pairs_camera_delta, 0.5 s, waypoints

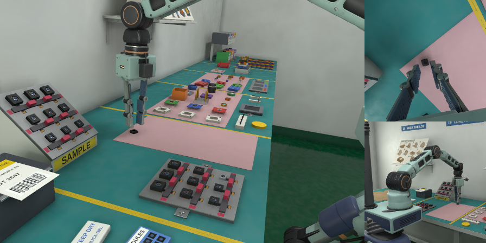R -138 -9 816, -8 94 33, 66 -20 72, 28. Base. Camera 330, 8 -94 -34

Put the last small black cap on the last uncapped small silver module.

position x=-4 y=+4 z=+5 rotation rx=+0.3 ry=-0.1 rz=+0.6 | base forward=+0 left=+0 turn_left=+0.0
